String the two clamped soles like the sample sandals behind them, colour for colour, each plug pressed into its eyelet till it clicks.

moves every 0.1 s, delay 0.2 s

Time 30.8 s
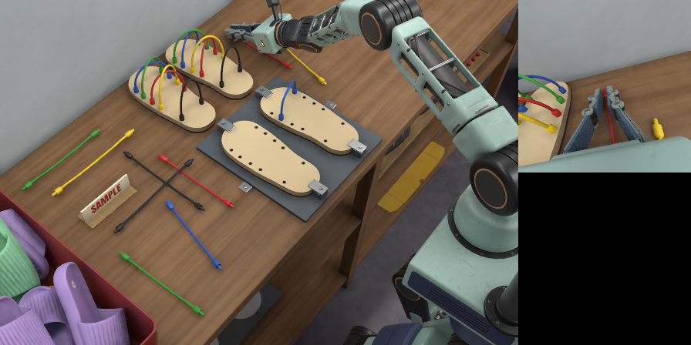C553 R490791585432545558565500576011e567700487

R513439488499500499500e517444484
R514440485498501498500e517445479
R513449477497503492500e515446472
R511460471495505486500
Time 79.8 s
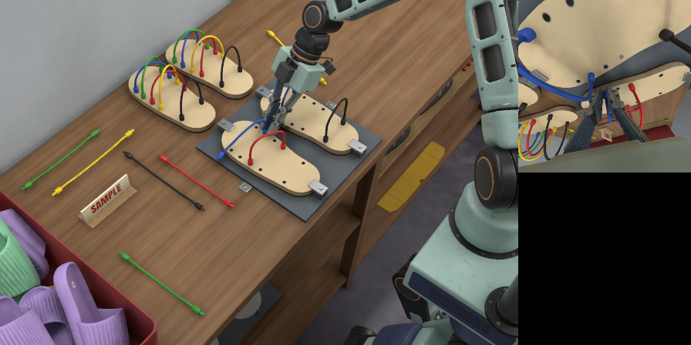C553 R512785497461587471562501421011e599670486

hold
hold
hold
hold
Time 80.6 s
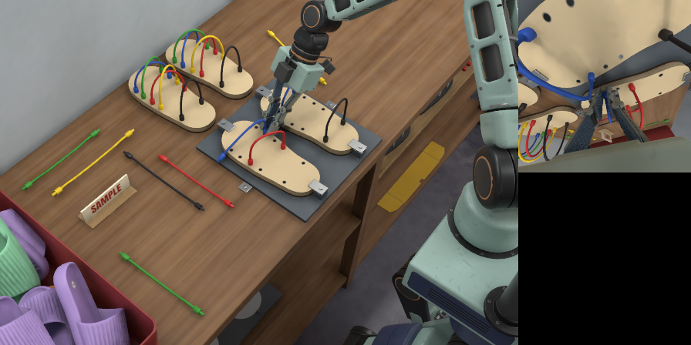C553 R512785497462588471562501422011e599669486

hold
hold
R500500500
hold
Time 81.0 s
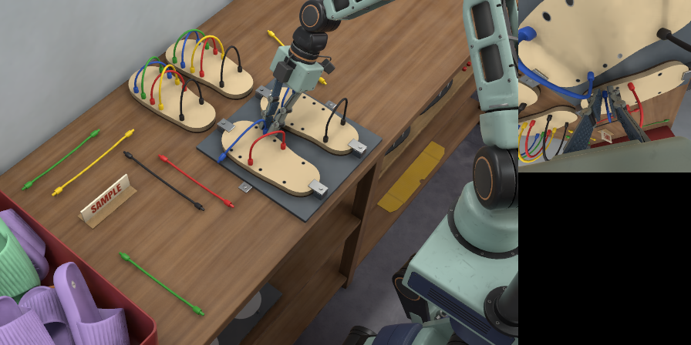C553 R512785497463588471562500422016e598669485

hold
hold
hold
hold
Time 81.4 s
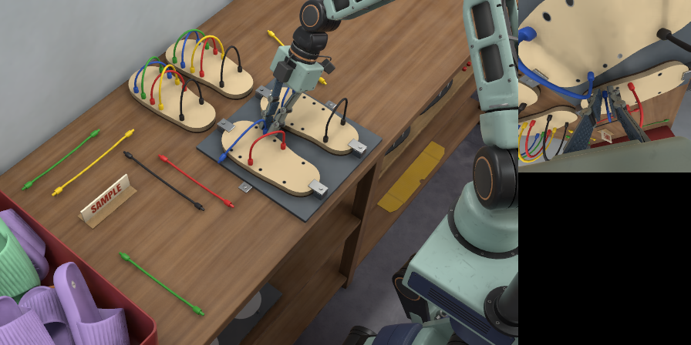C553 R512785497463588471562500422016e599669485

R505487504500501500500
R509474507498505498509
R506467504494517494500
R498469499489530489500
R493475496486537487500
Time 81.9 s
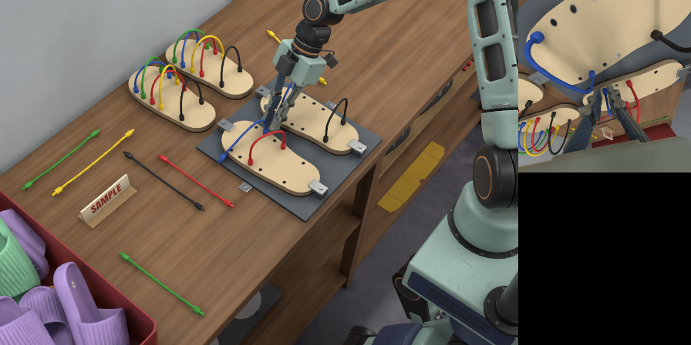C553 R514780499463588471560499420016e600666483

R492480496486540486500
R492485495486540486500
R490487493486541487500
R488489492487541487500
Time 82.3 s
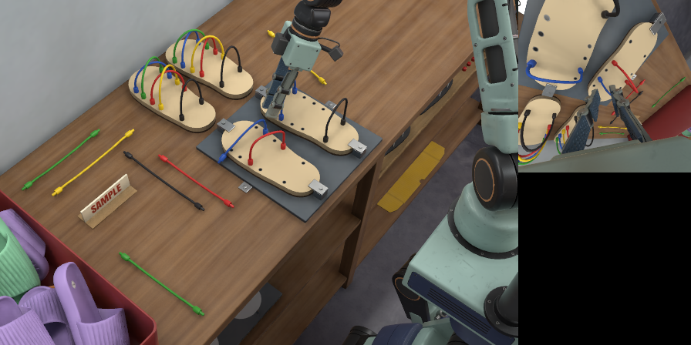C553 R512769498464589473511475404025e595656474

R487492491487541487500
R486495490487541487500
R486499490487542488500
R485501490487542488500
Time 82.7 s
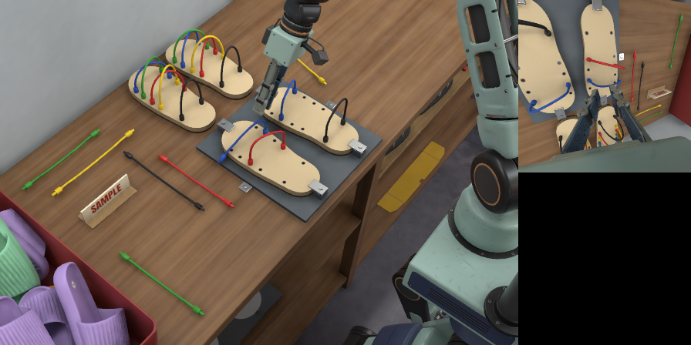C553 R507764494466591475450460423025e587651466

R486503490488542488500
R486505491488541489500
R486507491488542489500
R486508491489542489500
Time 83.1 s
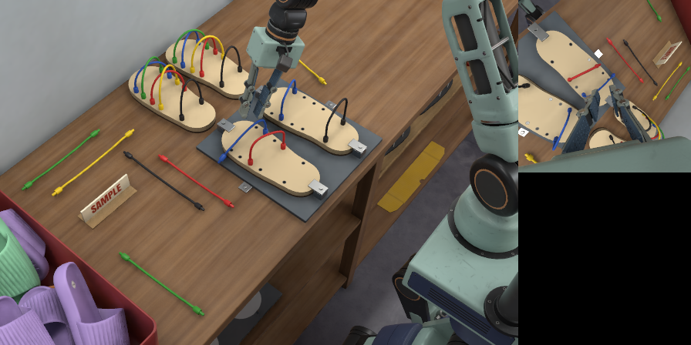C553 R501764490469592477410463476025e578649459

R486508490489542489500
R486508489489542490500
R485510490490541490500
R485514490492534492500
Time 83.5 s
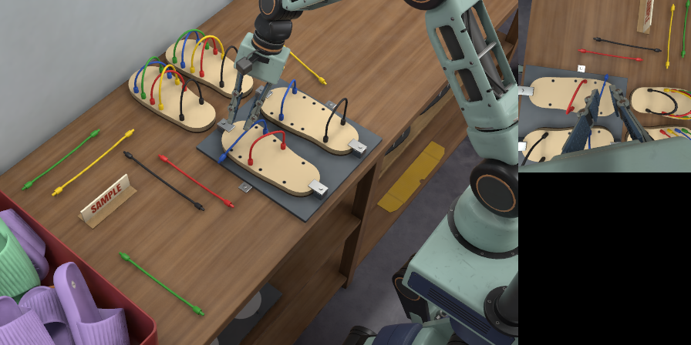C553 R495767485470593479410480539025e569650454

R487518491494527494500
R492518494496515497500
R496516497499505499500
R499509500
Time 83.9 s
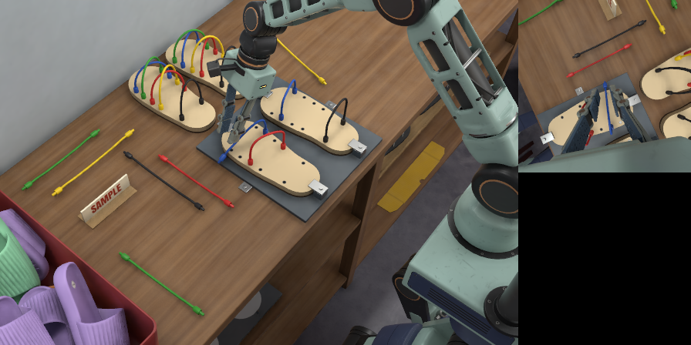C553 R489773481472594481441498580025e561653449

R500503499
R500500499
hold
R499502500
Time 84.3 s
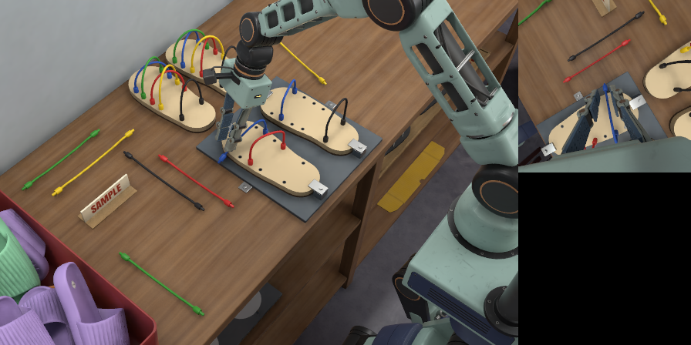C553 R488778480472594482444500583025e559655449

R498512499499500501500
R495523498
R494525497
R495520497
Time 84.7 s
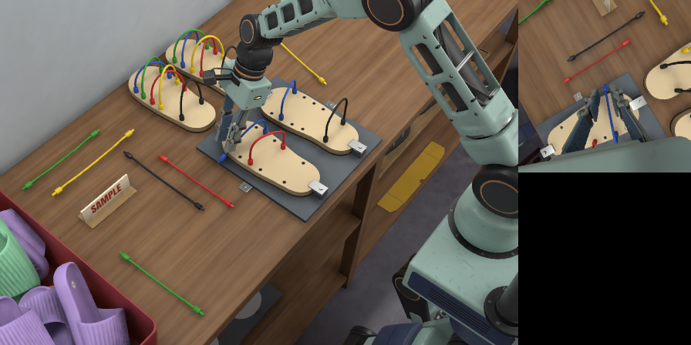C553 R488780480472594481444500583025e558657450

R498510498
hold
hold
R500500500500500500475
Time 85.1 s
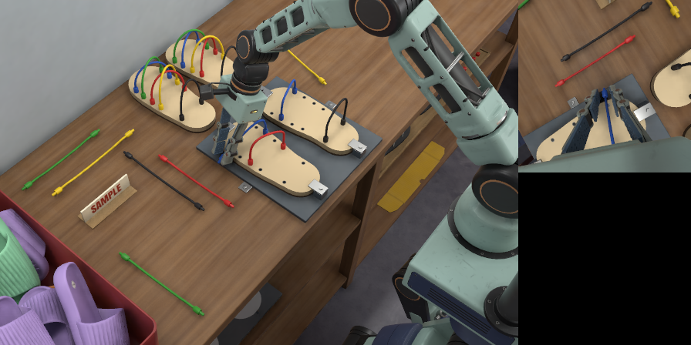C553 R486788479471594481444500583025e555661453

hold
hold
hold
hold
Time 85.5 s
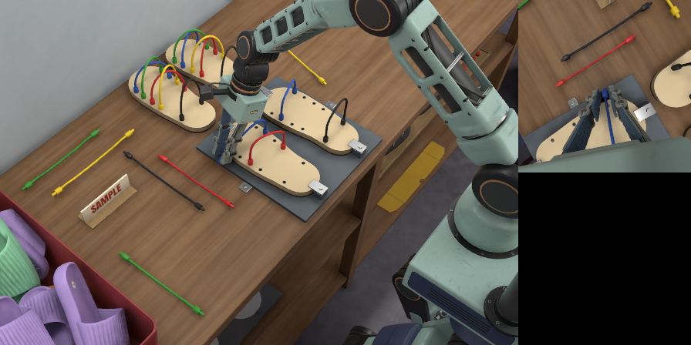C553 R486788479471594481444500583015e555661453

hold
hold
hold
R503490501503500495500
R505481502508499488500e491490473
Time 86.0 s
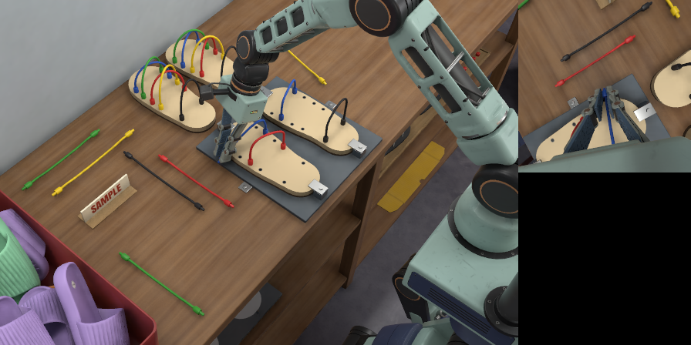C553 R486788479471594481444500583011e555661453

R502482500516497477500e477499460
R498489500524497468500e459518450
R496493500527497463500
R496493500527497464500
